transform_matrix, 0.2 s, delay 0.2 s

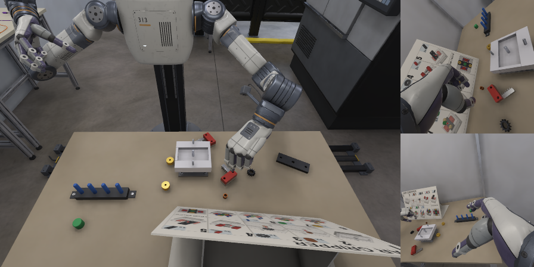R 426 -239 318, 26 74 -62, 96 -27 8, 96, tips 15 -12 123, 24 105 124, 6 106 125, -10 40 67, -22 39 60. L 661 271 122, 18 4 -98, -53 84 -6, 15, tips 15 -25 124, 15 -68 125, 6 -44 75, -10 -40 66, -21 -39 59. Camera 980 152 607, -67 2 -74, 2 100 1
right matrix: 0.108 0.960 0.257 0.426 0.612 -0.268 0.744 -0.239 0.783 0.077 -0.617 0.318; gripper: 0.096; thumb: 0.015 -0.012 0.123; index: 0.024 0.105 0.124; middle: 0.006 0.106 0.125; ring: -0.010 0.040 0.067; little: -0.022 0.039 0.060
left matrix: -0.825 -0.534 0.182 0.661 -0.537 0.843 0.042 0.271 -0.176 -0.063 -0.982 0.122; gripper: 0.015; thumb: 0.015 -0.025 0.124; index: 0.015 -0.068 0.125; middle: 0.006 -0.044 0.075; ring: -0.010 -0.040 0.066; little: -0.021 -0.039 0.059

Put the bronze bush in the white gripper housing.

right matrix: 0.108 0.960 0.257 0.426 0.612 -0.268 0.744 -0.239 0.784 0.077 -0.616 0.318; index: 0.023 0.106 0.124; ring: -0.010 0.040 0.066; little: -0.021 0.039 0.059
left matrix: -0.871 -0.210 0.444 0.688 -0.196 0.978 0.077 0.250 -0.450 -0.020 -0.893 0.064; gripper: 0.016; thumb: 0.014 -0.025 0.124; ring: -0.010 -0.041 0.066
